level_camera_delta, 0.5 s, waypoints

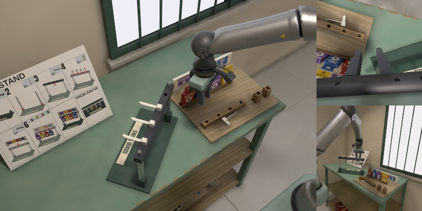R 155 769 685, 11 99 -1, -57 5 -82, 28. Camera 980, 0 76 65, 100 0 0

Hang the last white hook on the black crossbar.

R618596522519530526500
